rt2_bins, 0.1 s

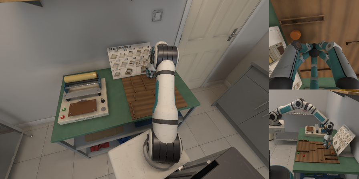R 632 -339 86, 0 0 -100, -32 95 0, 24, tips 0 -20 146, 19 -6 147, 12 16 146, -11 16 146, -18 -6 146. Base. Camera 11 149 819, 57 -29 -77, -45 -89 0

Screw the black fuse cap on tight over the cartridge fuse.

0 126 146 134 128 128 141 241 128 128 128 128 128 128 128 128 128 128 128 128 128 128 128 128 128 128
